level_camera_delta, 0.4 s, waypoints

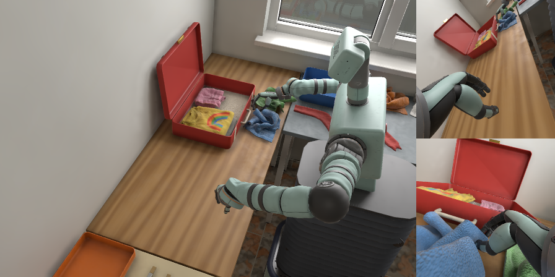R 281 1143 1495, -45 80 -39, -85 -25 47, 15, tips 13 27 103, 18 53 105, 3 55 105. L 98 1037 835, 0 100 0, 32 0 -95, 31, tips 13 -17 105, 18 -61 105, 3 -61 105. Base. Camera 1171, 3 67 75, 100 -4 0

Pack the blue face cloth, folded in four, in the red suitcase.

R500501499500500500485t502520492i499486495m500491497 L500500500500500500499t500500500i500500500m500500500
